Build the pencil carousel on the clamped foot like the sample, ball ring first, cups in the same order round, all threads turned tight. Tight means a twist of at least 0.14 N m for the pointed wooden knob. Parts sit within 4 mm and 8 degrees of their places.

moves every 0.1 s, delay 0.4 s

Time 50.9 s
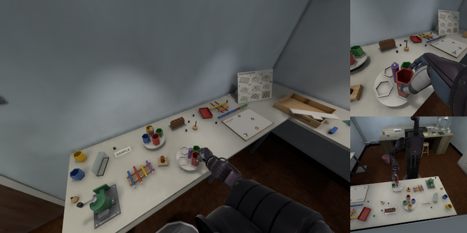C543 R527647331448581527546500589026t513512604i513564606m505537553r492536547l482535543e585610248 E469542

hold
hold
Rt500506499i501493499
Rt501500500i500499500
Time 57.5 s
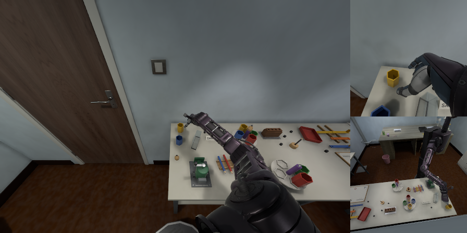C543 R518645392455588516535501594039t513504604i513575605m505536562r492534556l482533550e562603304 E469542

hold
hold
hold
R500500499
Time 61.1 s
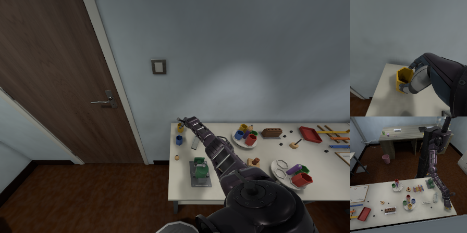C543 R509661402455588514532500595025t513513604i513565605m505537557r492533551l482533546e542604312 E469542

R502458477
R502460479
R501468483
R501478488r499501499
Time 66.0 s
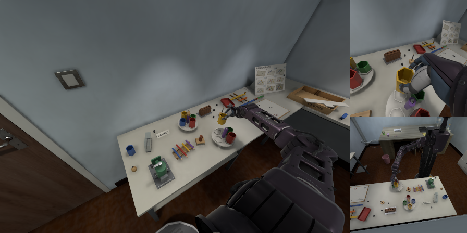C543 R577628390458588522546500589025t513513604i513565605m505537553r491535547l482535543e592578293 E469542

R498499498
R497499498500500501500
R498499499
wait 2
R499508498
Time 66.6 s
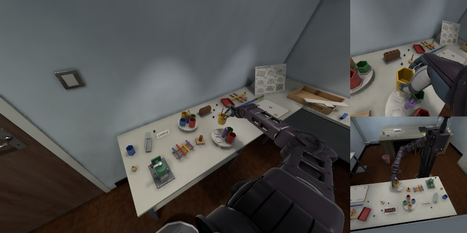C543 R577628390459588522546500589025t513513604i513565605m505537553r491535547l482535543e592578293 E469542

R500518498500501500500
R500526499
R499530499
R498531499
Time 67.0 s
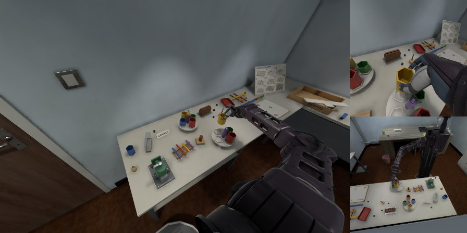C543 R577628390458588522546500589025t513513604i513565605m505537553r491535547l482535543e592578293 E469542

R498530499
R499527499
R499522499
R499515499
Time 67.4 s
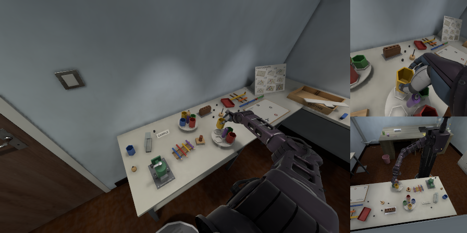C543 R577639390458588522547501588025t513513604i513565605m505537553r491535547l482535543e589585294 E469542

R499510499
R499505499
R499501499500500499500
hold
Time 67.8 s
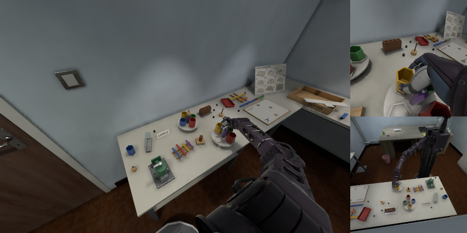C543 R577650390458588522547500588025t513513604i513565605m505537553r491535547l482535543e583592295 E469542

hold
hold
hold
hold
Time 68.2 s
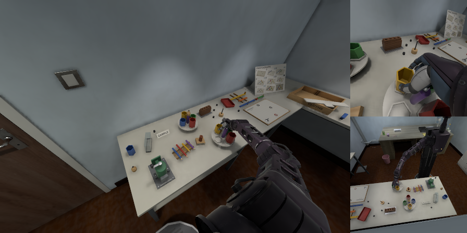C543 R577653390458588522547500588025t513513604i513565605m505537553r491535547l482535543e582594295 E469542

R500498499
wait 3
Rt501507499i501494499
Rt499500500i500499500
Rt500498500i500502500
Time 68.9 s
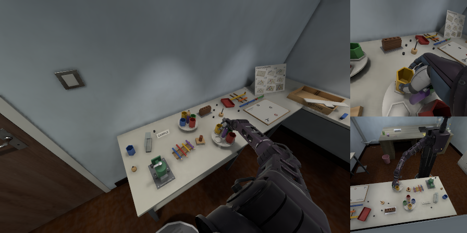C543 R577652390459588522547500588025t513513604i513565605m505537553r491535547l482535543e582594295 E469542

R499497499t500496500i500504500
R498488499500497499500t500493500i500508500m500499502r500500501l500499501
R494477498500492498500m500500505r500499505l501498502
R482472495500487496500i500504500m500499506r500499504l500498504
R469472493500484495500m500500505l500499503
R457482490500483495500m500500504r500500502
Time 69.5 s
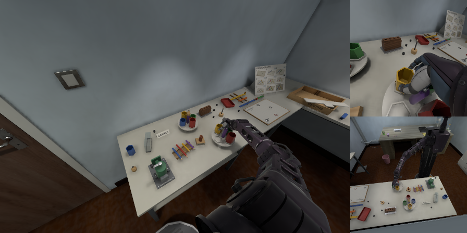C543 R577652390459588522547500588028t512511604i513567605m505537553r491535547l482535543e582594295 E469542

R449493488501484495500m500500503l500501503
R444500486502484496500r500500502
R444501486502484496500r500500502
R444501486502485496500l500500501
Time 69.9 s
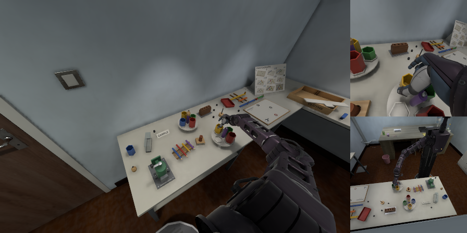C543 R571642389460591515532498595037t512505604i513574605m505536559r491534551l482533546e587587294 E469542

R444501486502485496500r500500502
R444501486501484496500
R445501487501484495500
R445501487502485495500
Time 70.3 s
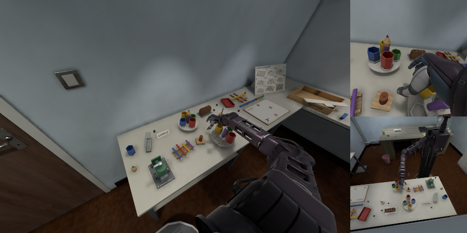C543 R549641383464593508509494599038t512505604i513574605m505536562r492534553l482534549e586588294 E469542

R446501487502485496500
R446501486502485496500
R445501486502485495500
R445501487502485495500
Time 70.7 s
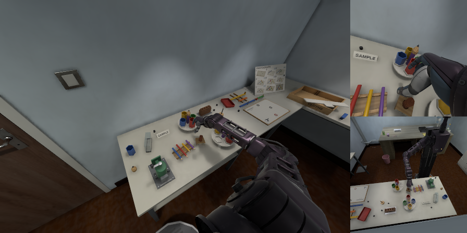C543 R526641378469595503485492599038t512505604i513574605m505536562r492534555l481534549e580594297 E469542

R445501487502484496500
R445501486502484496500
R446501486502485496500
R445501486502485495500
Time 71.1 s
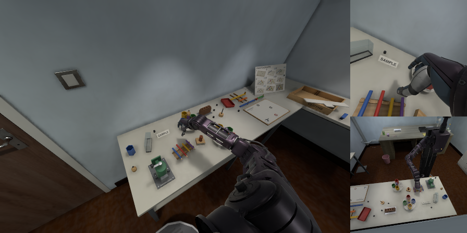C543 R506642373475597500467491594038t512505604i513574605m505536562r492534555l481534549e569601302 E469542

R445501486502485495500
R445501486502485495500
R445501485502485496500
R445501485502485496500
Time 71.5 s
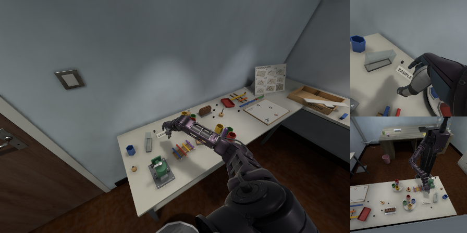C543 R481643366483598498443492582038t512505604i513574605m505536562r492534555l481534549e555605307 E469542

R446501486502485496500
R446500486502485495500
R448500486502485496500
R458500488502488497500
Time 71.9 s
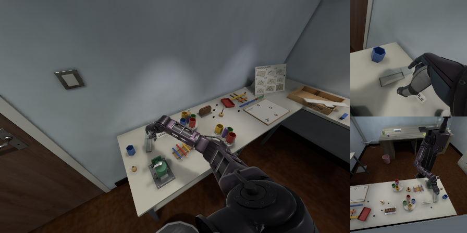C543 R458644361490600498426495567038t512505604i513574605m505536562r492534555l481534549e536606311 E469542

R472500492502492498500
R486500495
hold
R499499499500500500500
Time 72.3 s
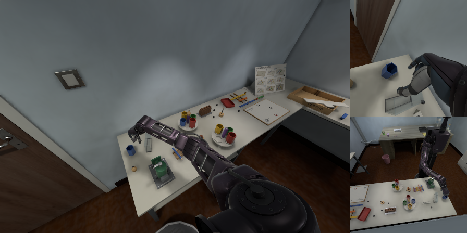C543 R438644356497600499414498551038t512505604i513574605m505536562r492534555l481534549e516602313 E469542

R500499499
hold
hold
hold
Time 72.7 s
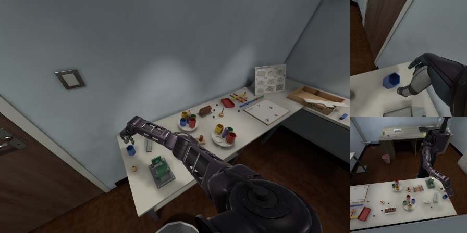C543 R428645353500600500409500542038t512505604i513574605m505536562r492534555l481534549e508600312 E469542

hold
R500500498
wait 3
R498507499t500498500i500502500
R496516499
R494524499500501500500
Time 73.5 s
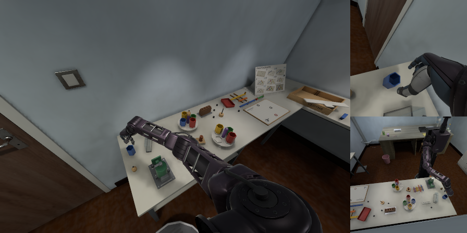C543 R428645353500600500409500542038t512505604i513574605m505536562r492534555l481534549e508600312 E469542

R494529500
R495528500
R497525499
R498520499
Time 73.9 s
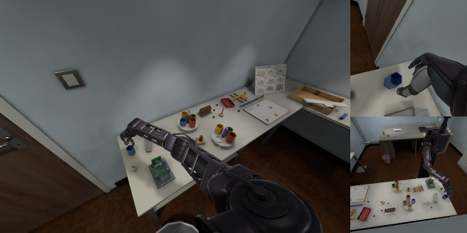C543 R427649353500600500410500543040t512503604i513575605m505536562r492534555l481534549e507600311 E469542

R499516499
R500508499
hold
hold
